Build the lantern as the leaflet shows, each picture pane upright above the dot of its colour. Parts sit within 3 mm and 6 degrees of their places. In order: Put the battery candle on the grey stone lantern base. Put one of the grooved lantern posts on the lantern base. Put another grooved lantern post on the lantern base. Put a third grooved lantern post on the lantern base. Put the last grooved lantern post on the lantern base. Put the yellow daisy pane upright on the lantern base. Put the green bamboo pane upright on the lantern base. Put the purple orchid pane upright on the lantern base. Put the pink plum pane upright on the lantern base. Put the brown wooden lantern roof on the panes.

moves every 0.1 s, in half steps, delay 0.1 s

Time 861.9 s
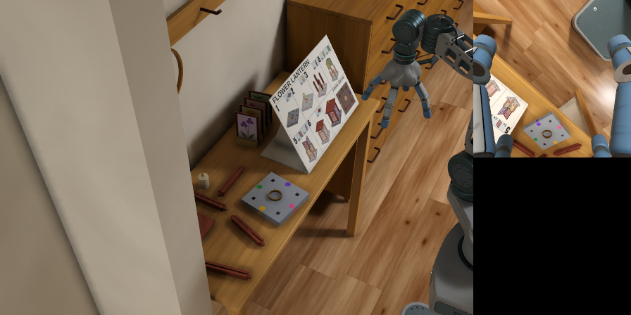C544 R600772583500600500450500414161t500407658i593500658m500593658r407500658e643716527

hold
R500496500
R500486500e500488500
R500480500e500478500
R500486500e500482500
R500496500
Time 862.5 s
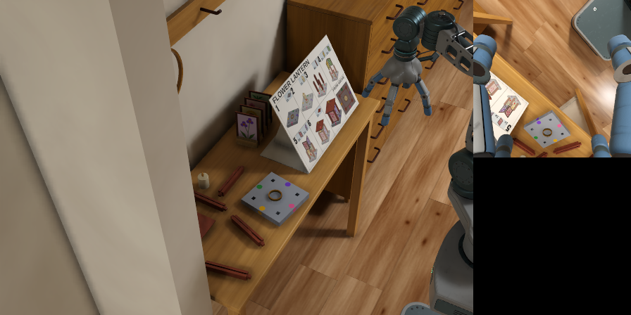C544 R600769583500600500450500414161t500407658i593500658m500593658r407500658e643714527

hold
hold
hold
B503500499
B512500496
B523500491
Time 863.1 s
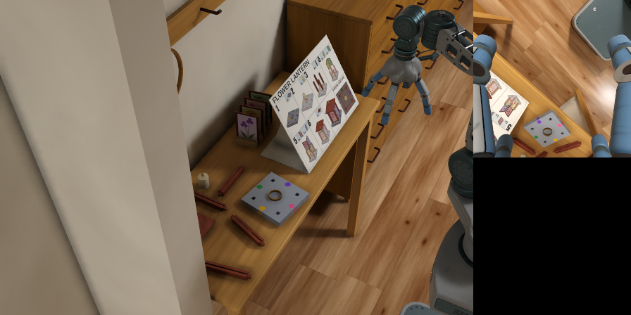C544 R600769583500600500449500414161t500407658i593500658m500593658r407500658e643713527

B534500486
B544499482
B552499479
B558499478
B562499477
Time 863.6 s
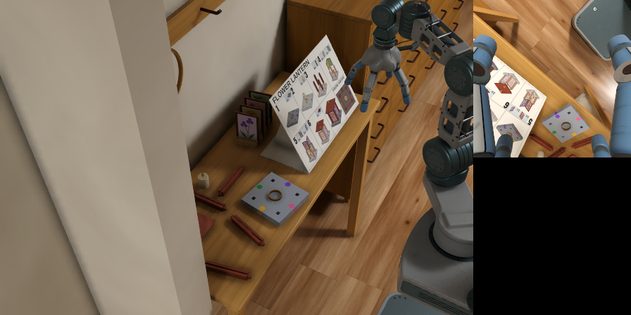C544 R587769599500600500444500417161t500407658i593500658m500593658r407500658e628713539

B564498475
R502500501 B564498475
B561498478
B557499480
B551499482
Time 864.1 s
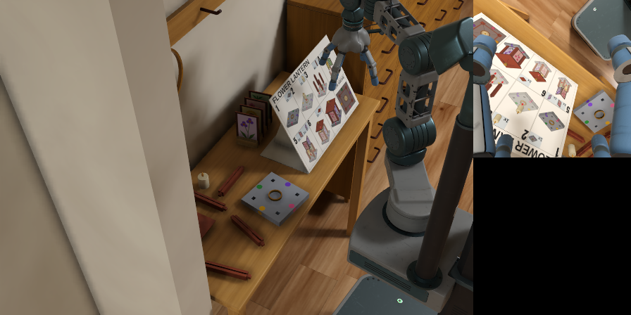C544 R570769625500600500437500423161t500407658i593500658m500593658r407500658e605713561

B542499484
B532499487
R502498497 B522500493
B511500498
hold
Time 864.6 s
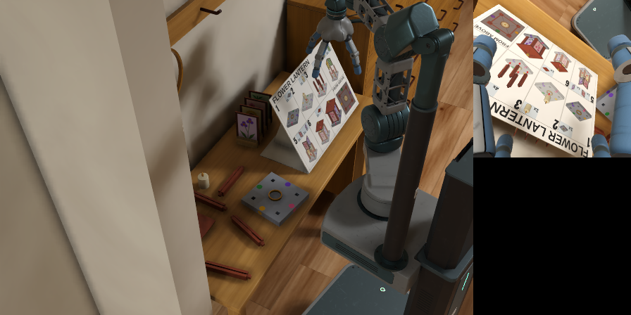C544 R561769639500600500433500426161t500407658i593500658m500593658r407500658e592713575

hold
hold
hold
E503504
E517522
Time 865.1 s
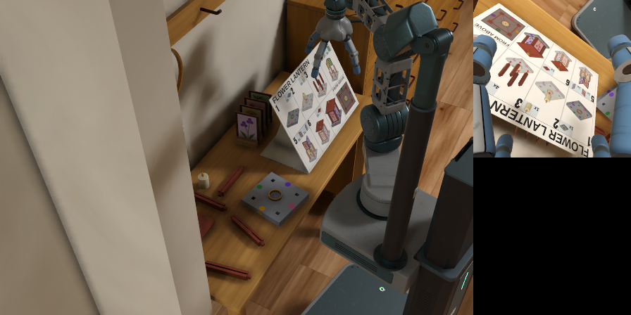C544 R561769639500600500433500426161t500407658i593500658m500593658r407500658e591713575

E535547
E548564
E546561
hold
hold
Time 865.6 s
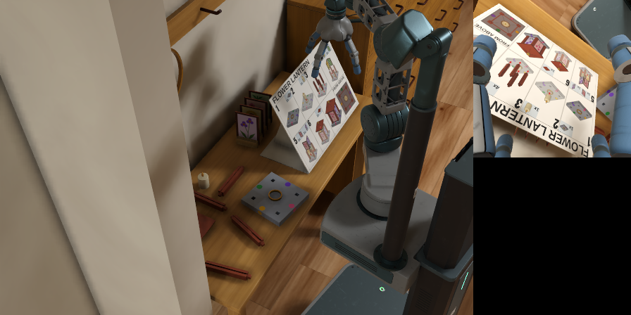C544 R561769639500600500433500426161t500407658i593500658m500593658r407500658e591713575

hold
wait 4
Ri501500500r499500500
Ri507500497r493500497
Ri517500491r483500491
Ri519500489r481500489
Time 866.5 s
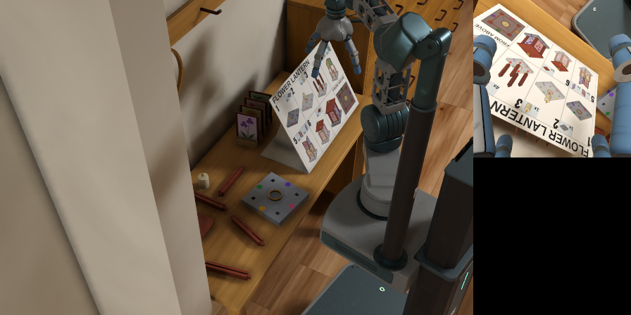C544 R561769639500600500433500426161t500407658i597500656m500593658r403500656e591713575

Ri522500485r478500485
Ri517500488r483500488
Ri512500491r488500491
hold
hold
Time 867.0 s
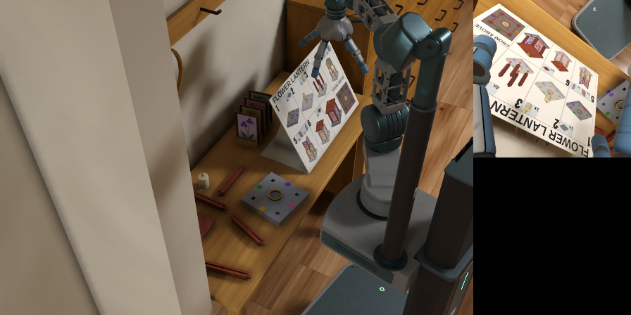C544 R561769639500600500433500426161t500407658i622500640m500593658r378500640e591713575

Rt500508500m500492500
Rt500512500m500488500
Rt500511500m500489500e510500507
Rt500511499m500490499
R500500500t500511500m500489500
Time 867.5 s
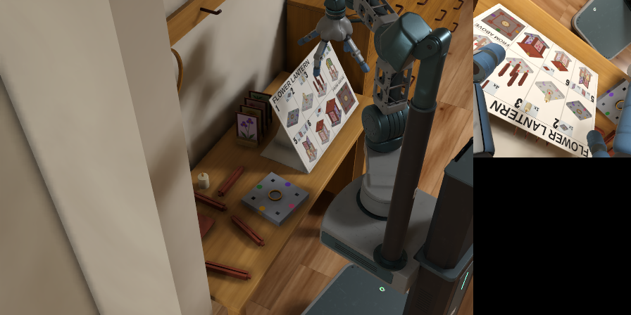C544 R561769639500600500433500426144t500419658i624500638m500582658r376500638e592713576

Rt500511500m500489500
Rt500512500m500489500
Rt500511500m500489500
Rt500511500m500489500
Rt500512500m500489500
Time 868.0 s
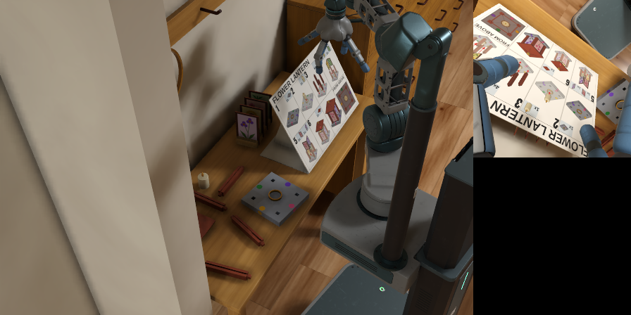C544 R561769639500600500433500426110t500437658i624500638m500566658r376500638e593713576

Rt500512500m500489500
Rt500512500m500489500
Rt500512500m500488500
Rt500512500m500488500
Rt500513500m500487500
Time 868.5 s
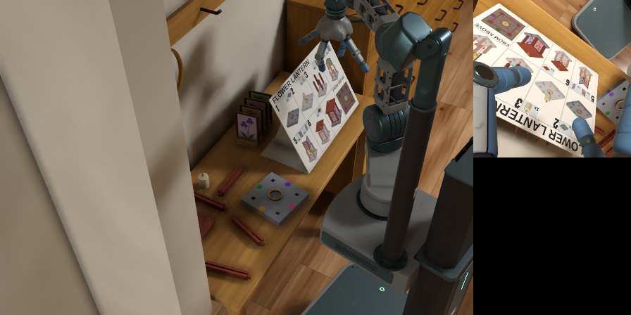C544 R561769639500600500433500426075t500455658i624500638m500550658r376500638e593713576

Rt500511500m500487500
Rt500506500m500487500
Rt500505498m500493498
Rt500501500m500497500
Rt500505498i499500501m500492497r501500501
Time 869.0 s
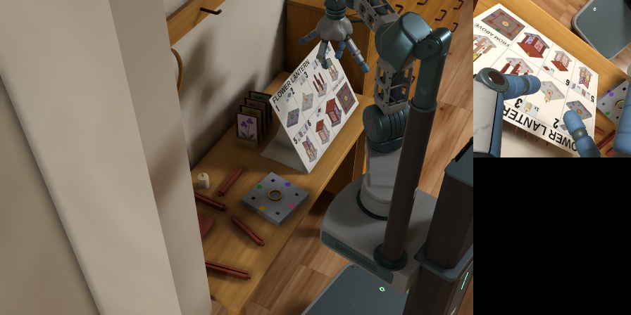C544 R561769639500600500433500426046t500469657i624500638m500533657r376500638e593713576

Rt500510496i496500504m500484494r504500504
Rt500501500i499500500m500499500r501500500
Rt500495502i501500499r499500499
Rt500493503
Rm500504502
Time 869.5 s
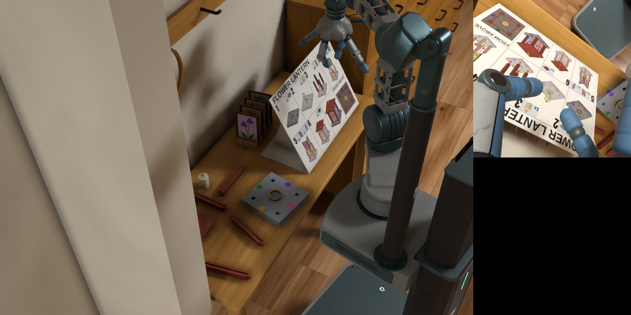C544 R561769639500600500433500426040t500470657i623500639m500529656r377500639e593713576

R499500499
R482504490500504500500
R448512473499512501500
R411524447499520501500
R388534422499526501500e468500467
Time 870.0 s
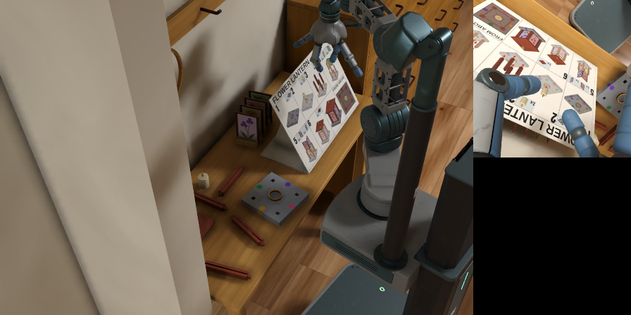C544 R553771635499600499428499430044t500469657i624500638m500531658r376500638e591713575

R386540407499530501500e465502461
R399542403500530500500e471504464
R425540412501528499500e482504470
R451532433501522499500e489504480
R474518462501512499500
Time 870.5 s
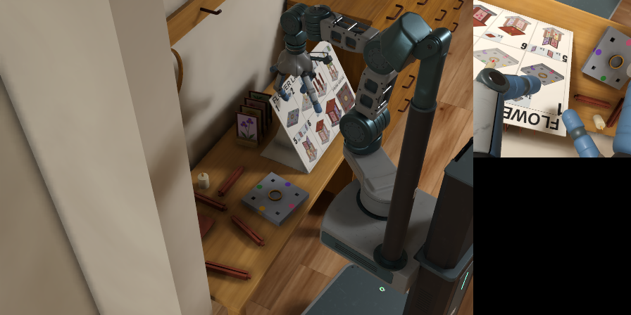C544 R528781611500600500413500451044t500469657i624500638m500531658r376500638e584713566

hold
R499500499
hold
hold
R487506493499504501500
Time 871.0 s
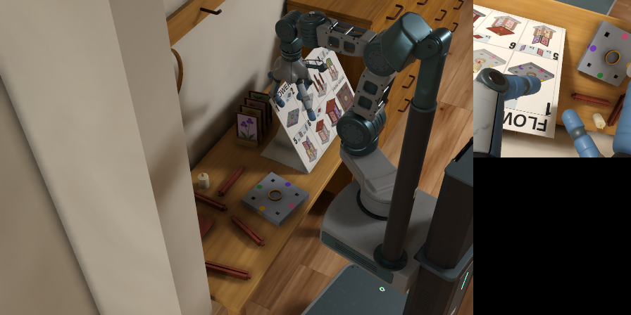C544 R525783608500600500411500454044t500469657i624500638m500531658r376500638e583714565

R469514483499508501500
R444526468500514500500
R423536458500518500500
R410546454500520500500
R409552455500522500500
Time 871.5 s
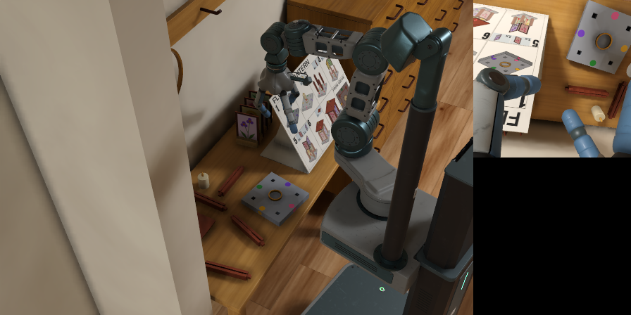C544 R512789601500600500406500465044t500469657i624500638m500531658r376500638e576713566

R407556459500522500500
R404556462499520501500
R401556465500520503500
R403556466501520501500
R403558469501518501500
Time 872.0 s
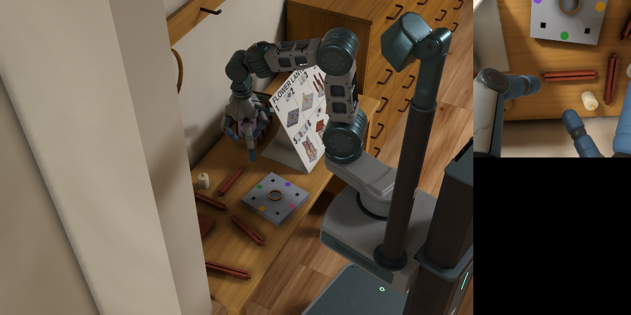C544 R486805590501600500401501485044t500469657i624500638m500531658r376500638e552714568

R403560472500518503500
R403564478500520503500
R407566485500520503500
R418566493500518503500
R435562502500514503500
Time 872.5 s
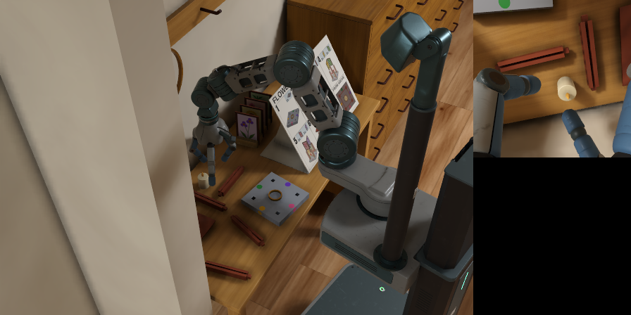C544 R461822584501600500400501503044t500469657i624500638m500531658r376500638e524722568

R457548508501508501500
R474532511501504501500
R489514508
R497504503
hold
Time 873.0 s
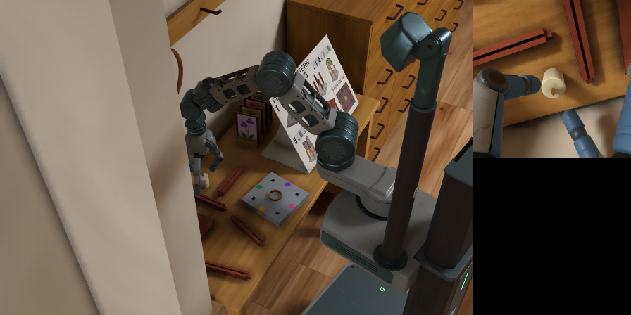C544 R452831585501600500400501508044t500469657i624500638m500531658r376500638e512730569

hold
R499516499
R499534499
R499548499
R499550499
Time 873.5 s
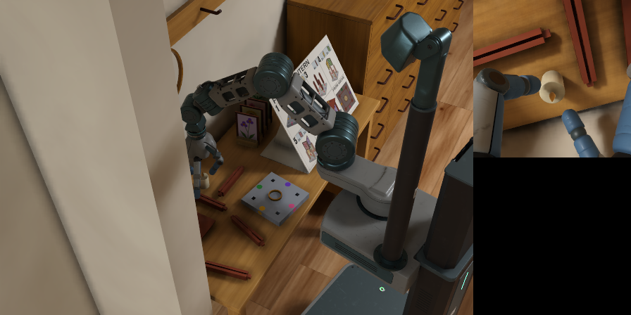C544 R452836585500600500400500508044t500469657i624500638m500531658r376500638e511731569

R501542499
R501528499
R500512500
hold
hold
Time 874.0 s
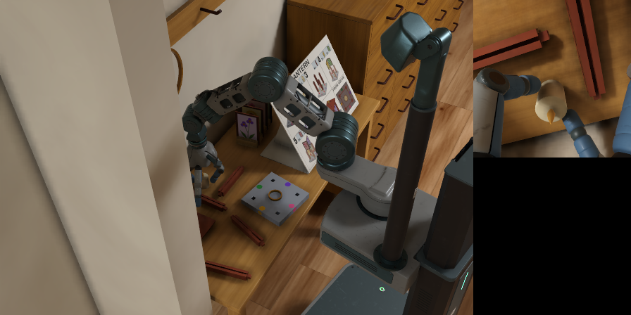C544 R452844585500600500400500508044t500469657i624500638m500531658r376500638e507735570

hold
Rt500505500m500495500
hold
Rt500505500m500495500
Rt500505500m500495500
Rt500505500m500495500
Rt500501499m500497499
Rt500504498i499500501m500493497r501500501
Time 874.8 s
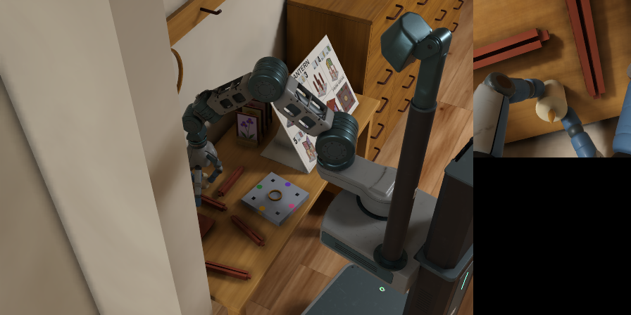C544 R452844585500600500400500508032t500475658i624500638m500526658r376500638e507735570

Rt500507496i495500504m500488494r505500504
R501496499t500508496i493500506m500487494r507500506
R501484499t500509496i493500506r507500506
R506472486t500508497i493500505r507500505
R514462469500496500500i493500505r507500505
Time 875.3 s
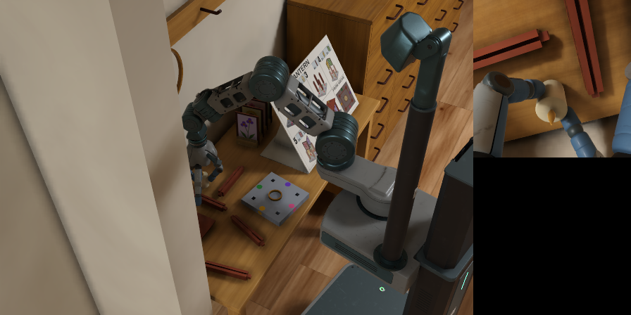C544 R452842585500600500400500508031t500475657i617500644m500525657r383500644e508734570

R534460455500492500500i493500505r507500505
R561464448500490500500i493500505r507500505
R587472449500486500500i493500505r507500505
R601478454500484500500i493500504r507500504
R608486464499482499500
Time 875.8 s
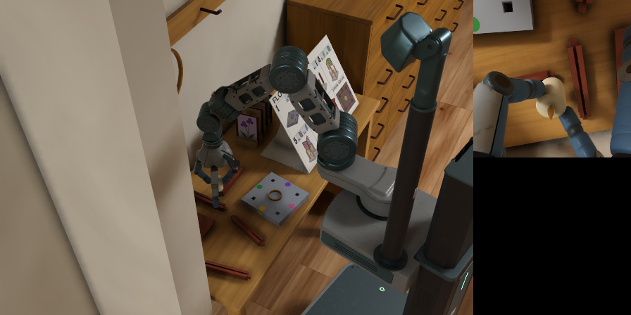C544 R467833572499600501400499499031t500475657i607500651m500525657r393500651e521723564

R611492473499480499500
R613496479499480499500i497500502r503500502
R615500483500482497500i496500502r504500502e592480508
R608504487500484497500e586488519
R595508494499488499500i499500500r501500500e576494526
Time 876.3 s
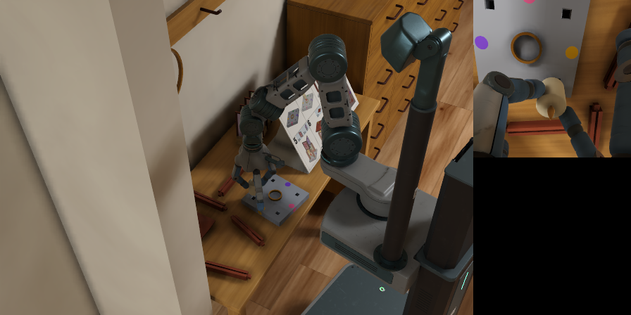C544 R497831565499600501402499482031t500475657i601500655m500525657r399500655e545714562

R572514497497494497500i499500500r501500500e552498527
R544520499i498500501m500487494r502500501e518502521
R520518500499498499500e500502511
hold
hold
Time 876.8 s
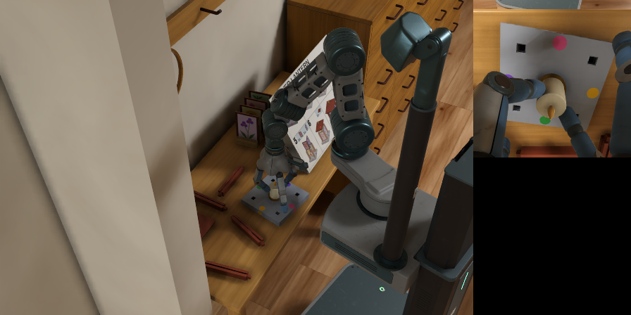C544 R511835565500600500403500477031t500475657i598500656m500525657r402500656e556714568

hold
hold
hold
R499498501
R499500501
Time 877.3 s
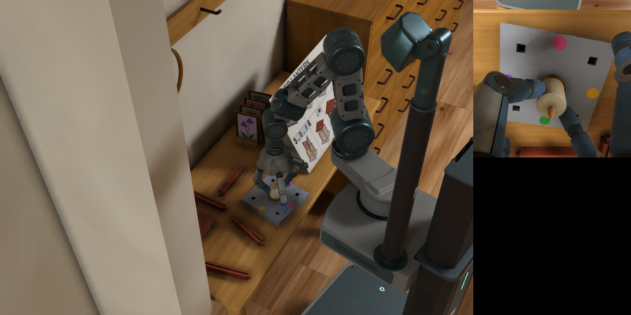C544 R511835565500600500403500477031t500475657i598500656m500525657r402500656e556714568

R499504501
R500508500e494504506
R500508500e494506508
R501508501e494506506
R500508500e494504503
